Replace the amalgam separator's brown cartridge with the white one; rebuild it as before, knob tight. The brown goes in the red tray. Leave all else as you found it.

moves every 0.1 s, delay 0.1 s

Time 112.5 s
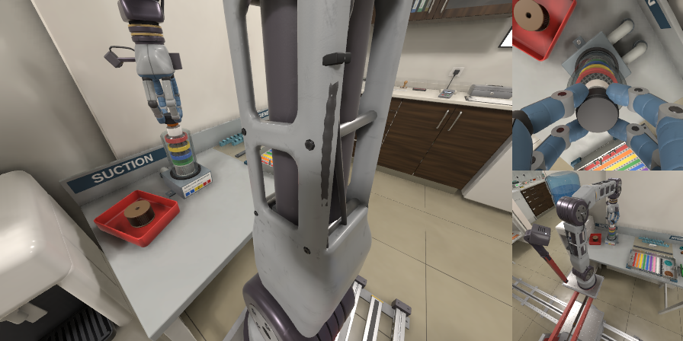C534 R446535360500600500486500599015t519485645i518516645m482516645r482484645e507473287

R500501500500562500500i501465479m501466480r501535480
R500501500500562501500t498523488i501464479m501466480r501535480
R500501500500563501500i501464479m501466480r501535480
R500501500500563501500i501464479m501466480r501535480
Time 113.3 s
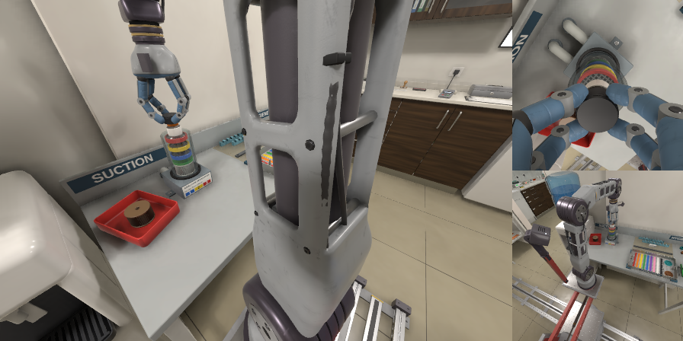C534 R446535360500600500600500492015t519485645i518516645m482516645r482484645e507473287

R500501500500537500500t500499500i500500501m500500501r500500501
R500502500500520500500i500501500m500501500r500499500
R500502500500507500500t500500499
Rt500500499i500501499m500500499r500500499
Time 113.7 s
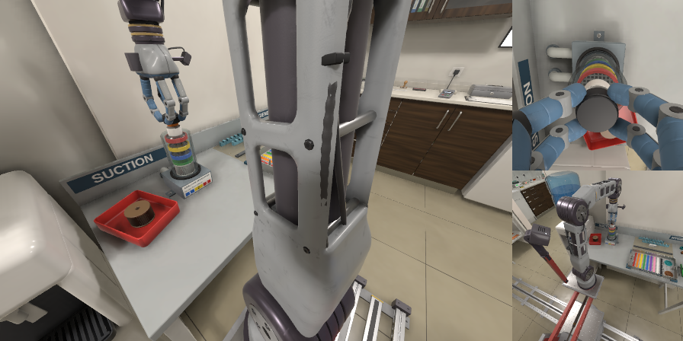C534 R446535360500600500580500440019t519482646i518517646m482518646r482482646e507473287

Rt500498500i500502500m500502500r500498500
Rt499493500i500508500m500508500r500493500
R500501500500494500500t499486501i500514501m500514501r500487501
R500500500501483500500t499485501i500516501m500515501r500485501
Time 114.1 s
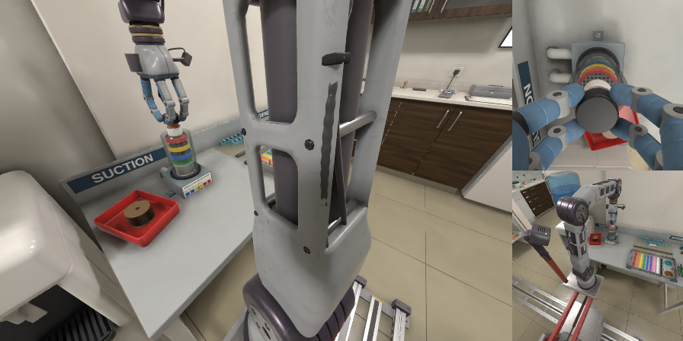C534 R446536360500600500580500440024t519480645i518520646m482520645r482479645e507473287

R500500500501468500500t500501500i500498500m500498500r500502500
R500500500500452500500t500519496i500475493m500475493r500525493
R499500500500442500500t500502500i500497500m500498500r500503500
R500499500500438500500t500498501i500501501m500502501r500499501
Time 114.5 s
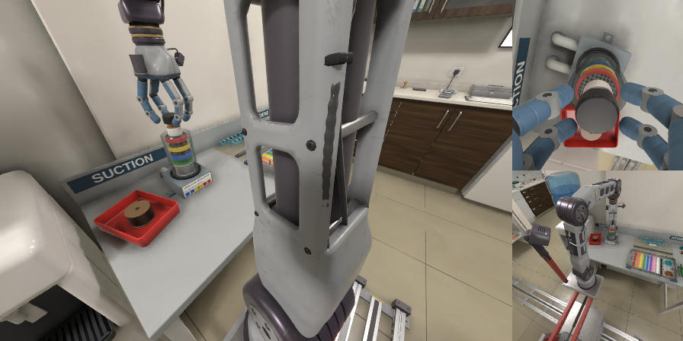C534 R446536360500600500598500479032t519476645i518524645m482524645r482476645e508473287

R500499500501438500500t500502500i500495499m500496500r500505499
R500500501501438500500t500516496i500479493m500479493r500521493
R500500500500438499500t500527489i500464483m500464483r500536483
R500499500500438499500t500498501i500500501m500501501r500499501
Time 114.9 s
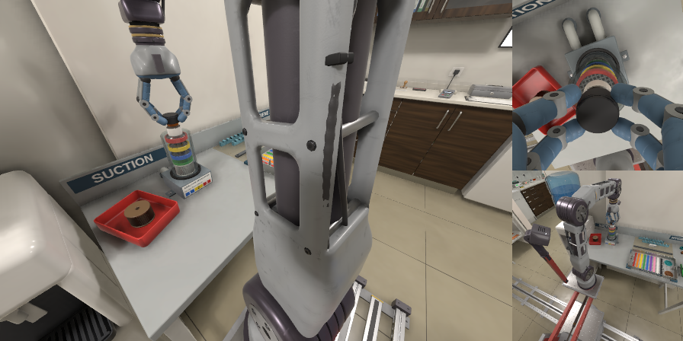C534 R446536360500600500571500571019t519482645i518517644m482517644r482483644e508473287

R499498500500438500500t500506498i500487496m500488496r500513496
R500498500500437500500t499511496i500480492m500480492r500520492
R500499500500437500500t499508497i500485494m500485494r500515494
R500499499501438500500t499504499i500491497m500491497r500510497
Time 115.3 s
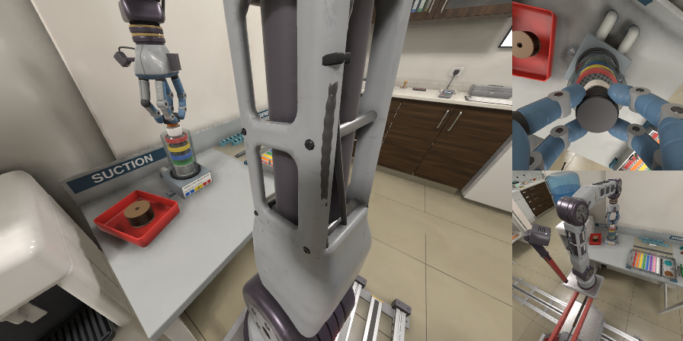C534 R446535360500600500500500600019t519482645i518517645m482516645r482483645e507473287

R500499499501438500500t500501499i500494498m500495498r500506498
R500499499500438499500t500499500i500497499m500497499r500503499
R500499500500438499500t500498501i500498500m500499500r500502500
R500500500500437499500t499498501i500499500r500501500
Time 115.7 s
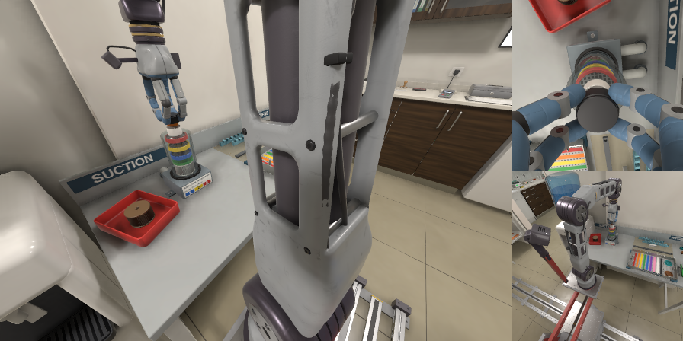C534 R446535360500600500422500563020t519482645i518518645m482517645r482483645e507473287

R500500499500437500500t499498501i500499500m500501500r500501500
R500500499500438500500i500500499m500501500r501500500
R500500499501438500500t500498500m500502500
R500500500501438499500i500501500r500499500
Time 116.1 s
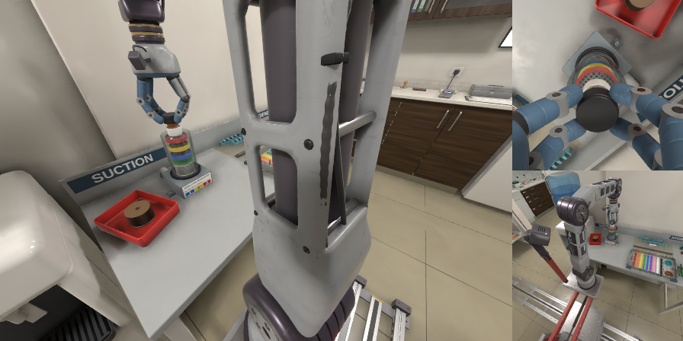C534 R446535360500600500405500468024t518479646i518519646m482519646r482481646e507473287

R500500500501438499500
R500500500500438499500t500499501i500504501m500504501r500497500
R500500500500438500500
R500501500500447500500m500503501
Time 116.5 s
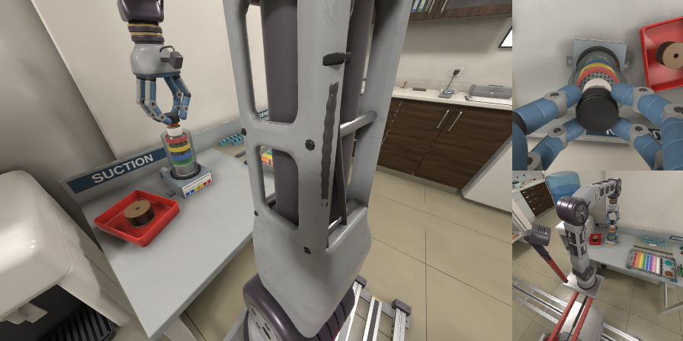C534 R446535360500600500455500411027t518478646i518521646m482520646r482479646e507473287

R500500500500470500500i500501500
R500500500
hold
R500500500500500500500
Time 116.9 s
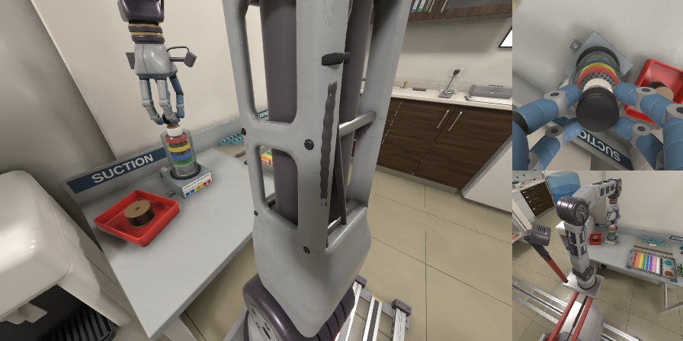C534 R446535360500600500503500400030t518477647i518523646m482523647r482477646e507473287

R500500500500492500500
R500500500500481500500t500501500m500499500
R500500500500473500500t500504500i500497500m500496500r500503500
R500500500500471500500t500506500i500493500m500495500r500507500
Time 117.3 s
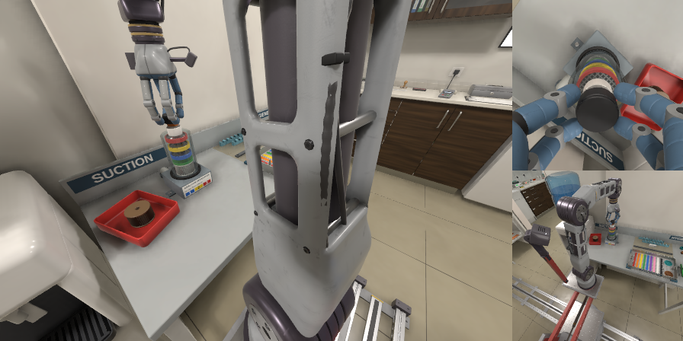C534 R446535360500600500515500401030t518477647i518523646m482523647r482477646e507473287

R500500500500485500500t500506500i500490501m500494500r500510501
R500500500500509500500t500501500i500496500r500504500
R500500500500533500500t500511495i500487494m500485494r500513494
R500501500500551500500t500518491i500477488m500475488r500522488
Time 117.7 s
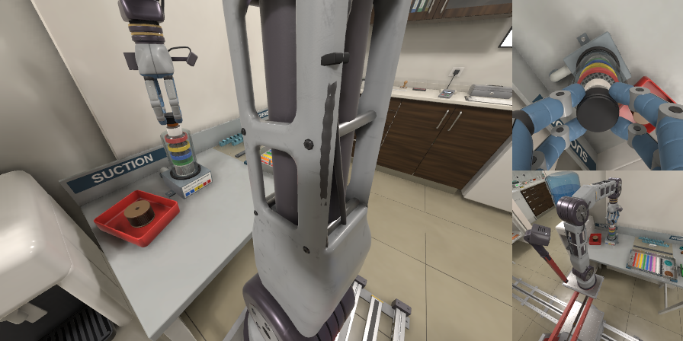C534 R446535360500600500533500406021t518481647i518518648m482519647r482482648e507473287

R500500500500559500500t500515494i500482492m500480491r500517492
R500499500500562500500t500513495m500482492
R500499500500562501500t500517493i500477490m500476489r500522490
R500499500500562501500t499520491i500473487m500472486r500526487
